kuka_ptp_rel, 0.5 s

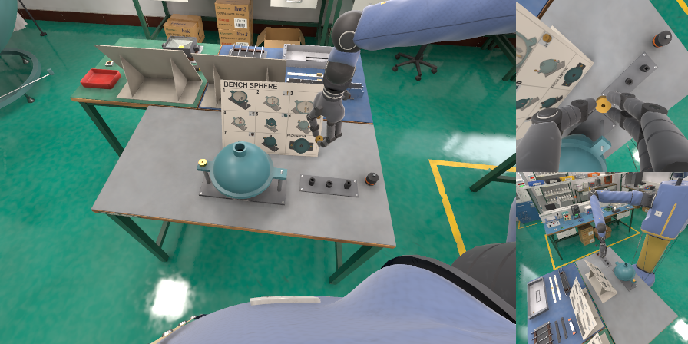R joints 104 55 -122 114 -68 -2 -54, 668 -376 213, 1 0 -100, -94 -34 -1, 17, tips 0 -21 176, 15 17 178, -15 20 178. Torso joints 866. Head -13 55. Camera 127 -25 870, 55 -13 -82, -23 -97 0

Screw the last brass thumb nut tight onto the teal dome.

PTP_REL {A1 -1.07, A2 -7.87, A3 1.68, A4 7.82, A5 0.00, A6 -2.47, A7 3.83}
GRIP(2.4)
SET_torso({t1 0.9})
